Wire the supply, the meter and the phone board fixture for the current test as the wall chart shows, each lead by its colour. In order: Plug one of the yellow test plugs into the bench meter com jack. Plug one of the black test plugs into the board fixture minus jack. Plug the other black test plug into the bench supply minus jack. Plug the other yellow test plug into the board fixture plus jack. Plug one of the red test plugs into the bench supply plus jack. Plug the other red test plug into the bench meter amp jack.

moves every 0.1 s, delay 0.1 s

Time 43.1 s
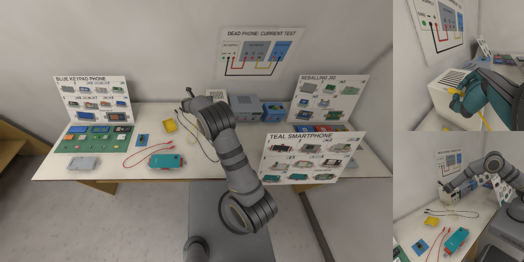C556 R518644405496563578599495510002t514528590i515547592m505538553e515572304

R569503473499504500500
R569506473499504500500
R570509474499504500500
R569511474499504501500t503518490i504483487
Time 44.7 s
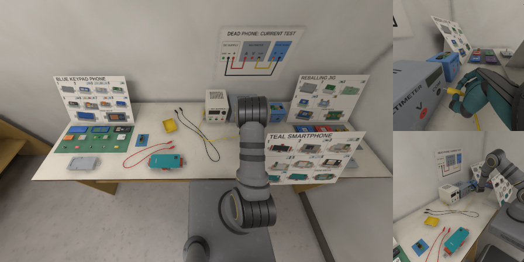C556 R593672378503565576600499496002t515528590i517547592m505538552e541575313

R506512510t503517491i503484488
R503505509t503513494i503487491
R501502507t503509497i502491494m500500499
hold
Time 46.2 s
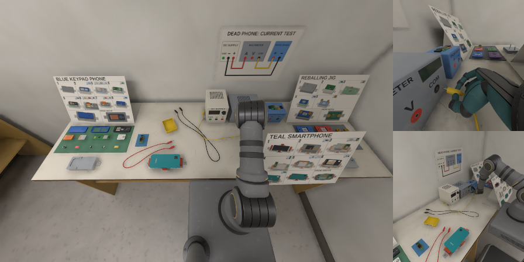C556 R596679382503565576600500496002t515528590i518547592m505538553e543582317

hold
R501499501496501500500
R501499501492502501500
R500499502490502501500
R500499502489502501500t503509496i500490493
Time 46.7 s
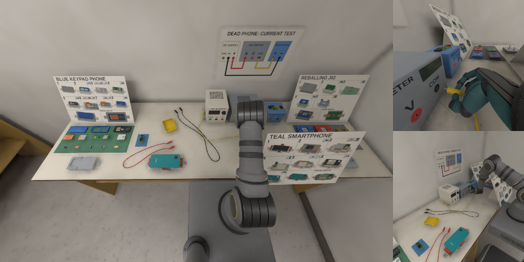C556 R596679382504568573600500495003t515528590i518547592m505538553e542582317

R499499502489502501500
R499499503489502501500
Ri502492494
R499499502495501500500
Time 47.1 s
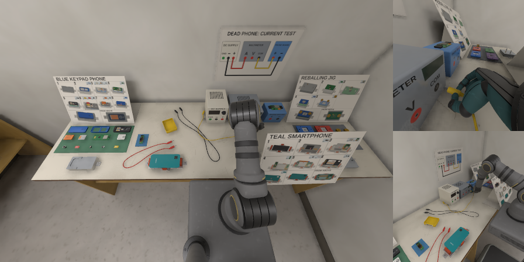C556 R596679382505576565600500493003t516527590i515547592m505538553e537582317

R499499502497500500500
hold
hold
R500500500500500500500
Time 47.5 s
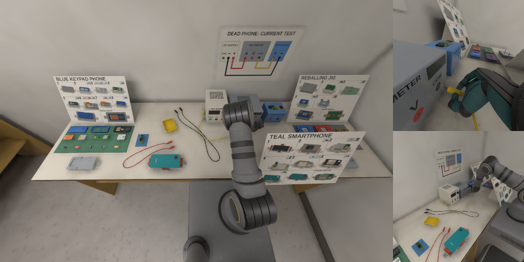C556 R596679383505579561600500492002t517528590i516547591m505538553e533583317

hold
hold
R502500499501498500500
R502499500502495500500
R502499501504493500500
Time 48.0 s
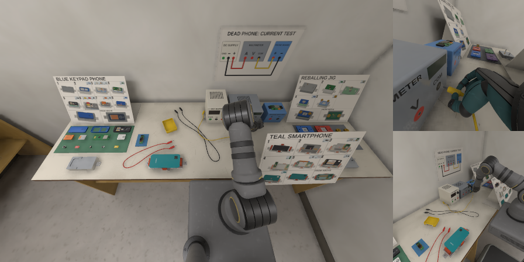C556 R596679383505579561600500493002t517528590i516547591m505538553e534583317

R501499502505492500500
R501499503505492500500
R500499503504492500500
R500499505503494501500
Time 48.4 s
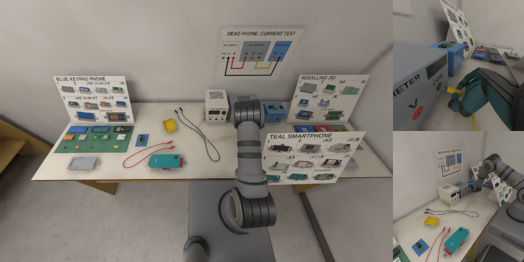C556 R596679383500576565600500500002t517528590i516547591m505538553e541581317

R500499507
R500499507
R500500506
R500500504
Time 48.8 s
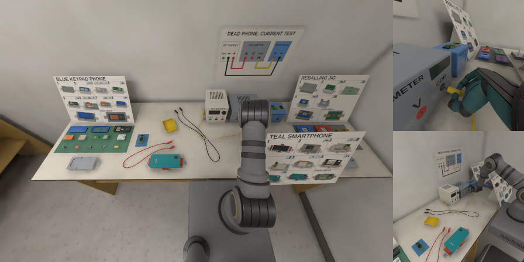C556 R596678385496575566600500505002t517528590i516547591m505538553e545580316

hold
R500499502t501508497i502490494
hold
hold
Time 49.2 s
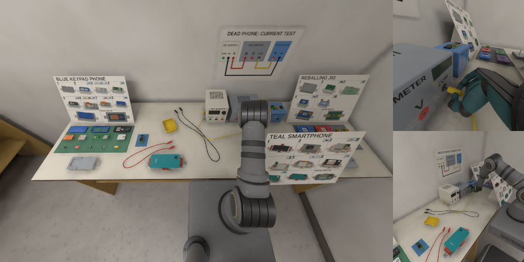C556 R596679386496575566600501505002t517528590i516547591m505538553e545581316

hold
hold
R500500503500502500500
R500500505500504500500t500509497i502490493
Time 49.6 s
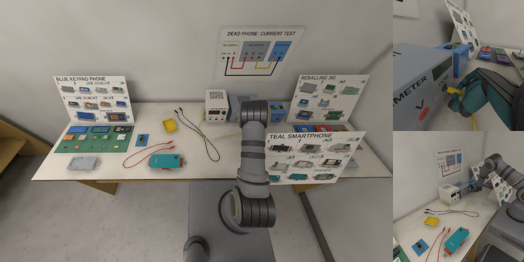C556 R596678386496575566600500505002t517528590i515547591m505538553e544581316

R499500506500507499500t501512495i503488491
R498500508500508500500t502514494i503486490
R496500509500508500500t502516493i502484488
R497500510500507500500t504518491i504483487
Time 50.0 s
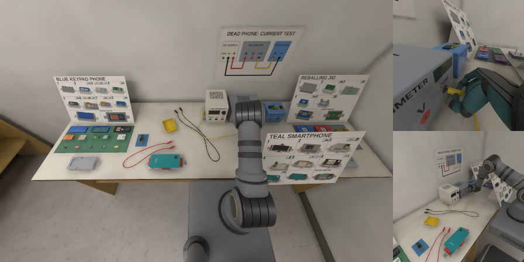C556 R596678387500575566600500500002t515528590i516547591m505538553e540582318

R498500509t504519489i505481485
R498500510
hold
Rt505519490
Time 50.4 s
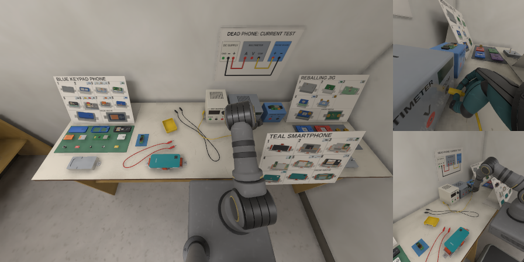C556 R596678389504575566600500493002t514528589i515548591m505538553e536585319

R500500505500498500500
R501500503500496500500
R501500501
R501500500
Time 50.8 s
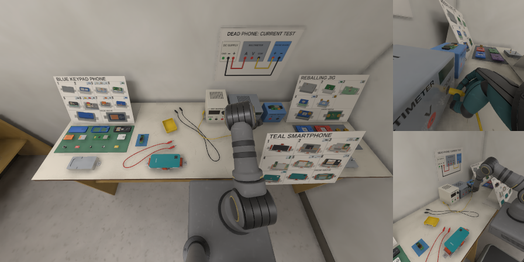C556 R596678389504575566600500495002t513528590i515548591m505538553e536585319

R500500501
R500500503
R500500504
hold
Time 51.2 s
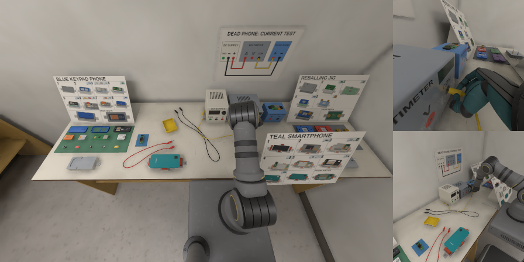C556 R596678388502575567600500496002t514528590i515547591m505538553e538584318

hold
hold
R499500503500504500500
R498500503500509500500e473514503
R498500505500510503500
